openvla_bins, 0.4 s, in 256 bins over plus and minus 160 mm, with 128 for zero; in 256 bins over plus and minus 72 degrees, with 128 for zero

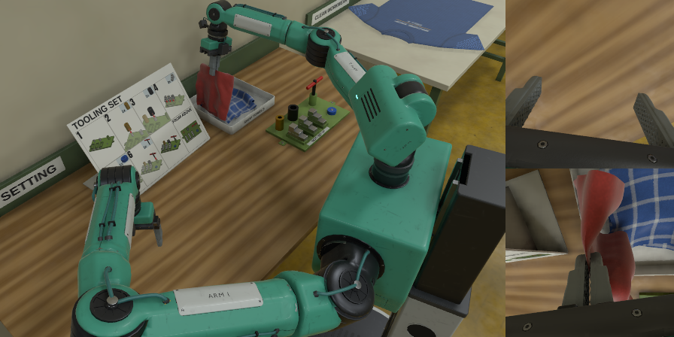R -140 -347 1555, -14 83 55, 64 -34 69, 3. L -286 180 1071, 0 72 69, 100 -4 4, 100. Base. Camera 1023, -1 -72 -69

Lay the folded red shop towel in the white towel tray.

148 142 173 126 127 129 11 128 128 128 128 128 128 232 128 128 128
